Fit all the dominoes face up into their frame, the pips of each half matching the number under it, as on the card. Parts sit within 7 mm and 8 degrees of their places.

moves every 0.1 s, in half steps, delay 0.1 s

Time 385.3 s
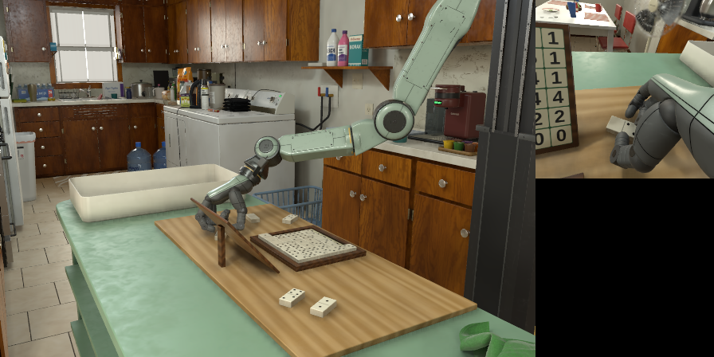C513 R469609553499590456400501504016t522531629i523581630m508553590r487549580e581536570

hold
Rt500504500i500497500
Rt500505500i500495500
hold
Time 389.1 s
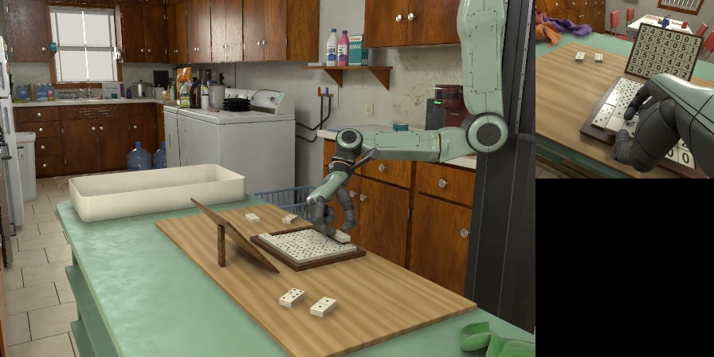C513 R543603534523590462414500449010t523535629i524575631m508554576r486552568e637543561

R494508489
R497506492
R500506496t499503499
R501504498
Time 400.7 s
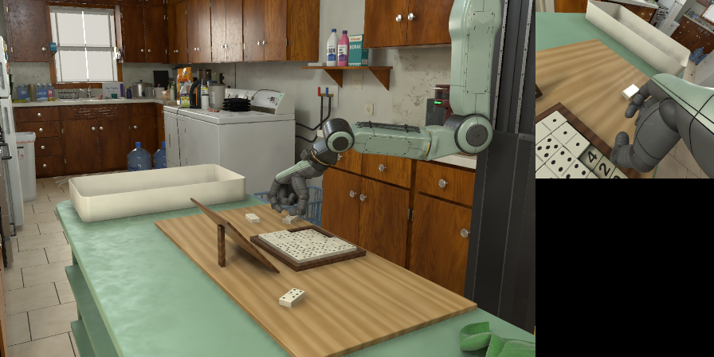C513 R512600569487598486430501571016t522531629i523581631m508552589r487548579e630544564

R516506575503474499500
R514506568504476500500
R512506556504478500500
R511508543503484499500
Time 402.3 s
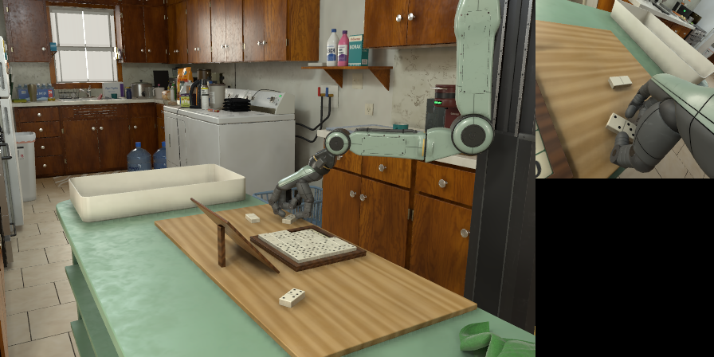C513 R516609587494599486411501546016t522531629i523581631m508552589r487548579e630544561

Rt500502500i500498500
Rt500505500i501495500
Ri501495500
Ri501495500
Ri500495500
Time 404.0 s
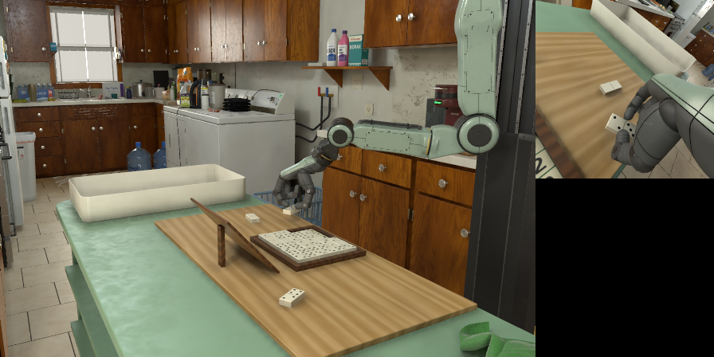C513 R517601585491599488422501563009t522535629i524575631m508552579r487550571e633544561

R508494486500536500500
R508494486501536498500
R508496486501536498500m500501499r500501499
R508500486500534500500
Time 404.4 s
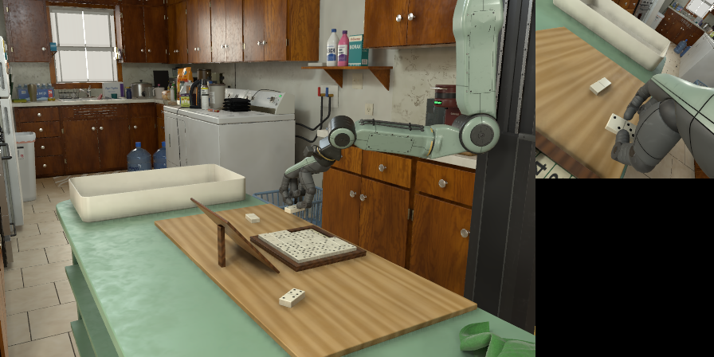C513 R519600582488599491443501582010t522535629i524575631m508553576r487551568e633544563

R508504486500534500500
R508506486498536499500
R508506486498536499500
R508510486501534498500
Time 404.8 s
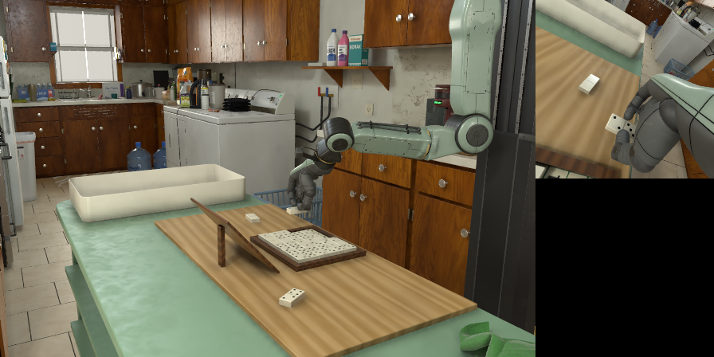C513 R521600579486599495468501595010t522535629i524575631m508554575r487551567e628544564

R505512487501532498500
R505514487498530499500
R504518489498524499500
R503524493501518498500
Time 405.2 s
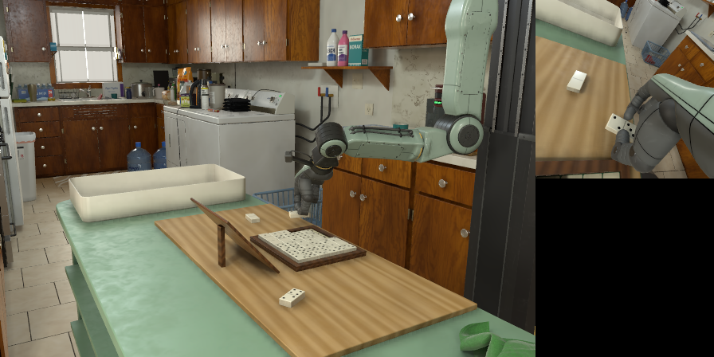C513 R522603576485599498493501600010t522535629i524575631m508554575r487551567e622544564

R503528497501510498500
R501526498498504499500
R500516500
Rt500503498i500496498
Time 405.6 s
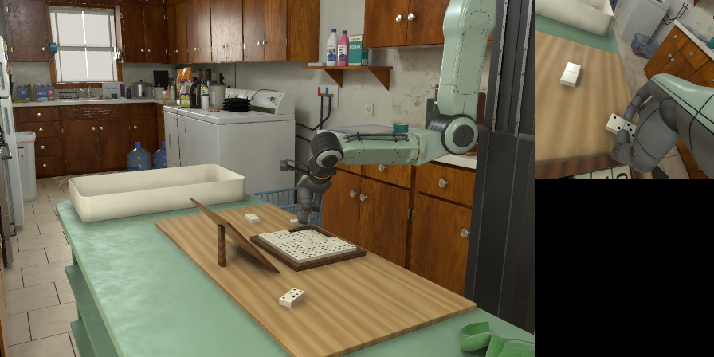C513 R523609575485599500502501600010t522535629i524575631m508554575r487551567e618544563

R500498500t500501500i500499500
R500494500t500499500i500501500
R500486500
R502482501t500498500i500502500
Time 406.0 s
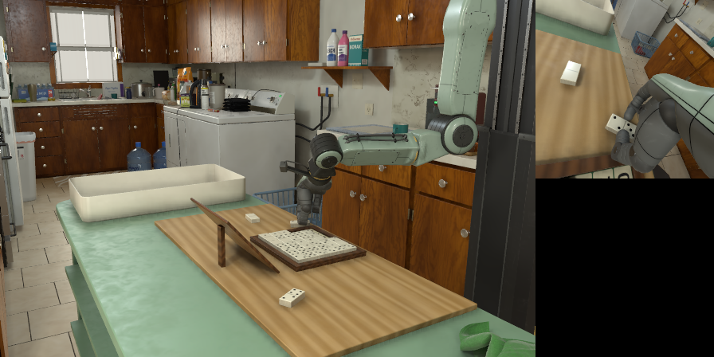C513 R522609576485599499502501600011t522535629i524575631m508554575r487551567e618544563

R502488501t500496500i499505500m500499505r500498504
R500496500t500497500m500498509r500497507
Rt500499500m500499510r500497508
Rm500500507r500499507
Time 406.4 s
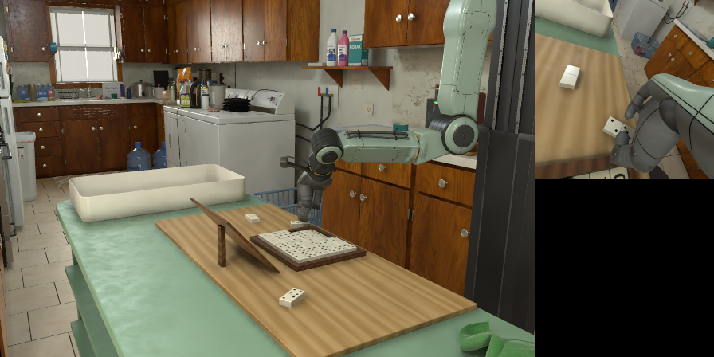C513 R523606576485599499502501600016t522531629i523580631m508553580r487549571e619544563

R500498500m499500505r500500505
R500492500500494500500m499500504r500500504
R499488502500490500500r500500502
R499488502500484500500m500500501
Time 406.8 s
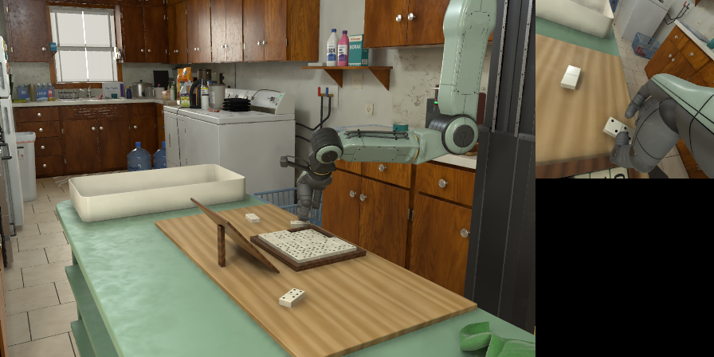C513 R522605576485599499500501600016t522532629i523581631m508552588r487548579e619544563

R497492503501476503500
R497494503501470503500
R497496503500466500500
R496496505499464502500
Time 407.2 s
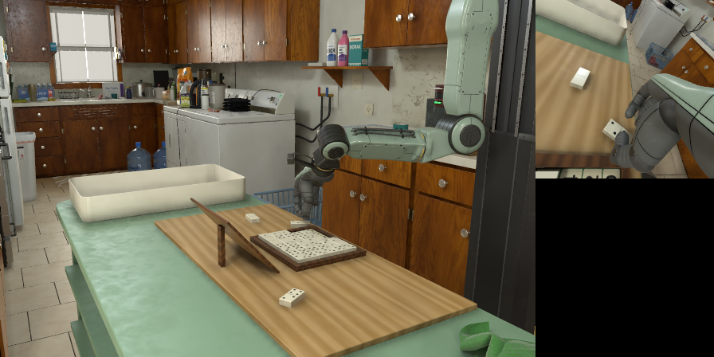C513 R522604576485599497483501599016t522532629i523581631m508552589r487548579e624544564

R497496503499464502500
R497496503499464502500
R495498502499462502500
R497500503499462502500
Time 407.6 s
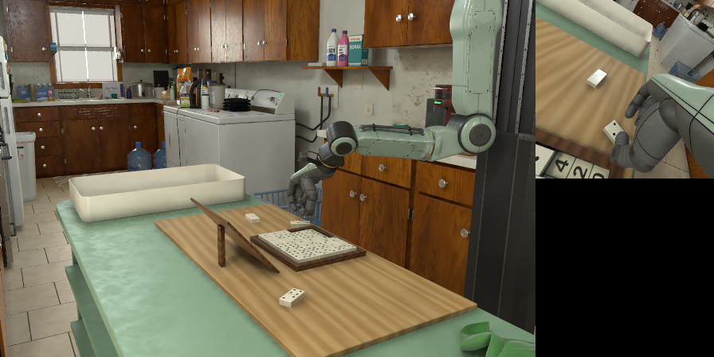C513 R521603577486599492456501590016t522532629i523581631m508552589r487548579e631544565

R497498503499464502500
R497498501499464502500
R496498500499464502500
R496500500501464503500
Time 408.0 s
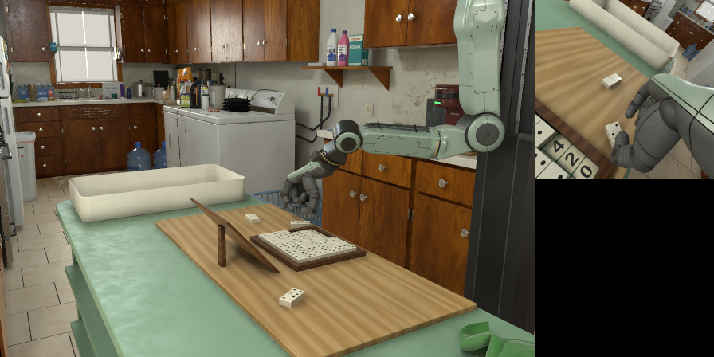C513 R520602577489599488432501573016t522532629i523581631m508552589r487548579e637543563

R497500501500462500500
R497500501500462500500
R496500500499462502500
R496500500500462500500
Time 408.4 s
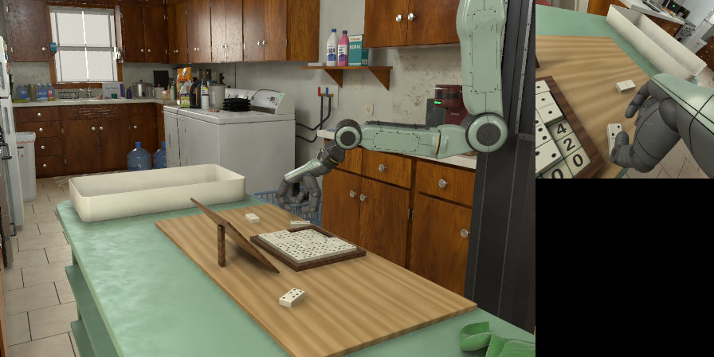C513 R519602577492599485414501551016t522532629i523581631m508552589r487548579e637543561

R496498500500464500500
R496500500500464500500
R496500499498462499500
R496500499498462499500
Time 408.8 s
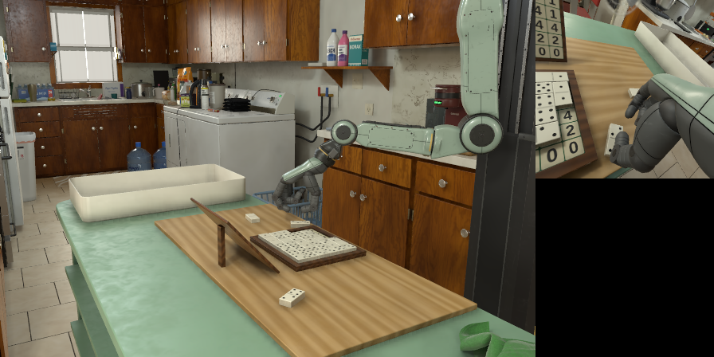C513 R519602577497599484403501524016t522532629i523581631m508552589r487548579e634544560

R496500500500462500500
R496498499500462500500
R498498499498464499500
R498500499498464499500
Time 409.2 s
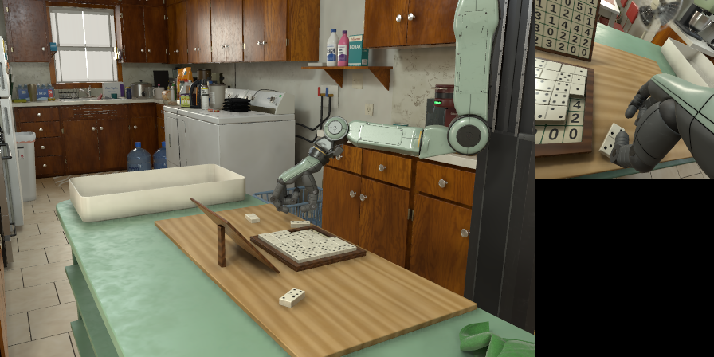C513 R518602576502599483400501495016t522532629i523581631m508552589r487548579e627544561

R496500499500462500500
R496500499500462500500
R496498499498464499500
R496498499498464499500
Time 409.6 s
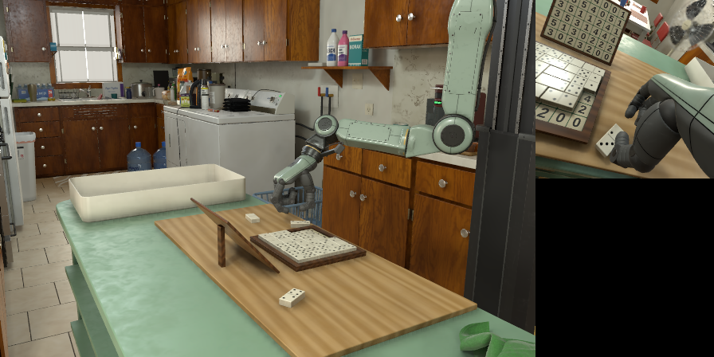C513 R518602576506598484406501466016t522532629i523581631m508552589r487548579e619544565

R496500499499464497500
R496500499499462497500
R496498499498462499500
R496500499498464499500
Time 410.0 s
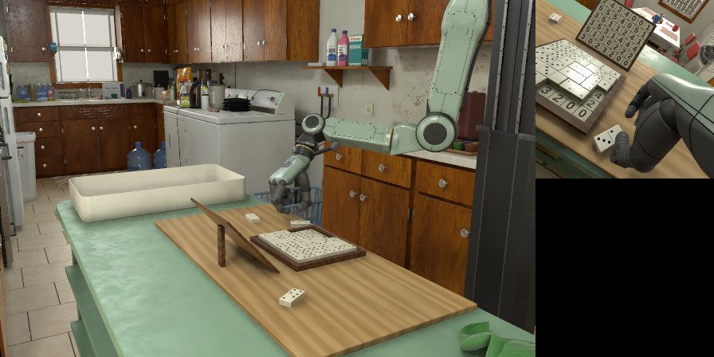C513 R517602576512598486420501441016t522532629i523581631m508552589r487548579e609543569

R497500497501464498500
R497498497501464498500
R497500497498462499500
R497500497498462499500
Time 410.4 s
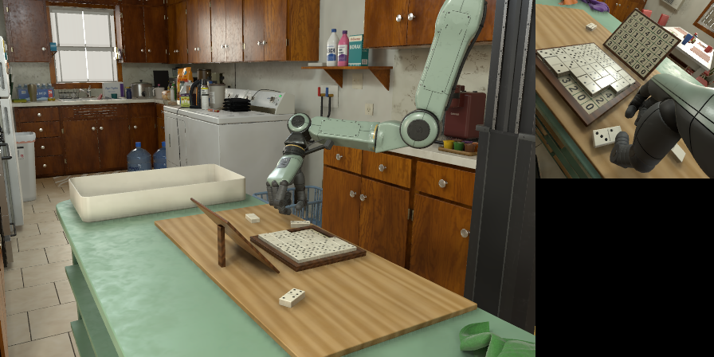C513 R517602575516598490440501420016t522532629i523581631m508552589r487548579e600542573

R496500499499464497500
R496500499501464498500
R499500497501464498500
R499500497499466497500
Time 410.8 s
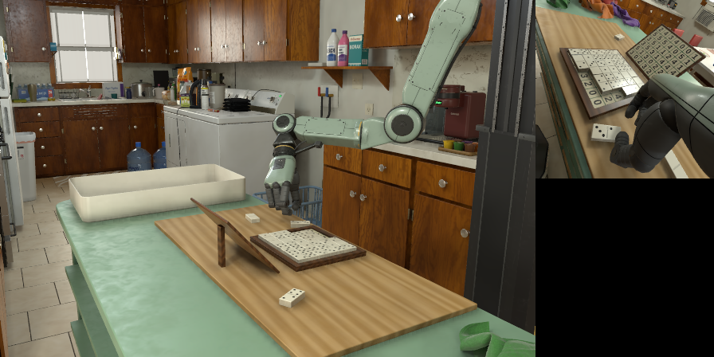C513 R516602575519598494465501406016t522532629i523581631m508552589r487548579e590539576

R497502497499468497500
R498502499501472498500
R498500499501478498500
R499500497500484500500
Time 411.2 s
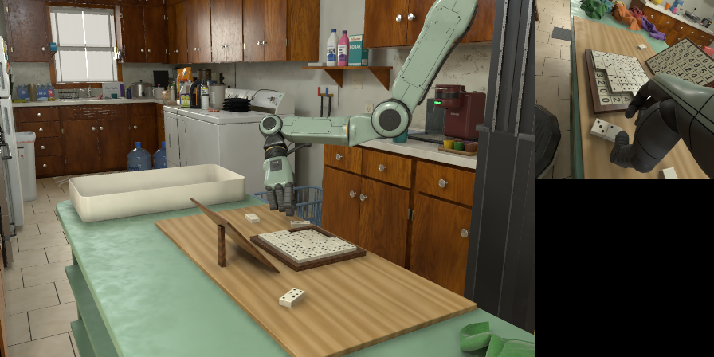C513 R516602575521598499490501401016t522532629i523581631m508552589r487548579e582535578

R501502498500488500500
hold
hold
R500500500500500500500
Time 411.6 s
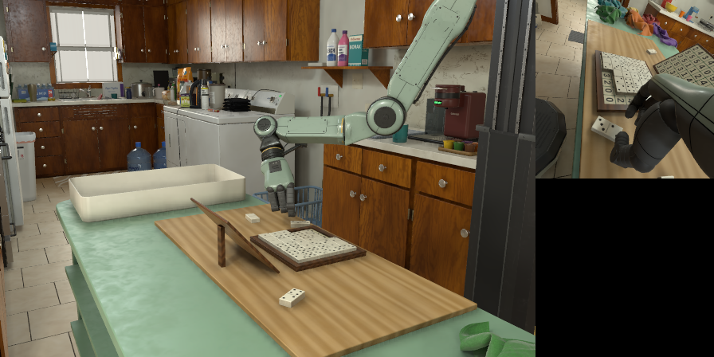C513 R516603575522598501499501400016t522532629i523581631m508552589r487548579e579534578

hold
R502502501
R516514502
R529528503500502500500
R527530502
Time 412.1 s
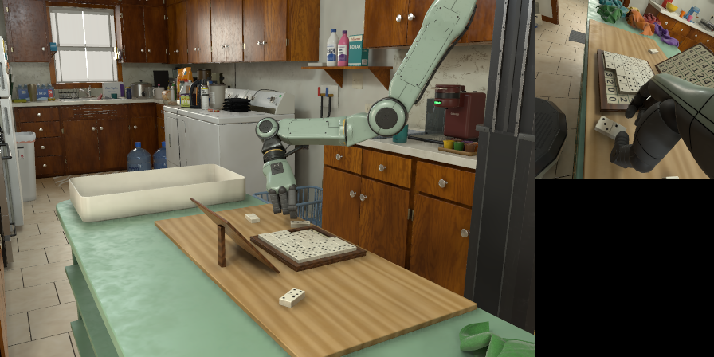C513 R518605575522598501499501400016t522532629i523581631m508552589r487548579e580535578

R516524502
R506514500
hold
hold
